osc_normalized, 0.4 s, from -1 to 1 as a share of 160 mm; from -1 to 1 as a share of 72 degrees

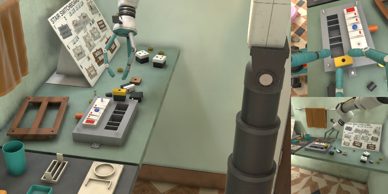R 455 -201 127, -4 63 -78, 75 -50 -44, 37, tips 0 -25 200, 22 12 199, -22 12 199. Base. Camera 88 1057 779, 19 -85 -49, -98 -21 -1

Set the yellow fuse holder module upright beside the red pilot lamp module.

[-0.013, 0.032, -0.012, -0.238, -0.128, 0.246, 0.57, 0.000, 0.000, 0.000, 0.000, 0.000, 0.000, 0.000, 0.000, 0.000, 0.000, 0.000, 0.000]
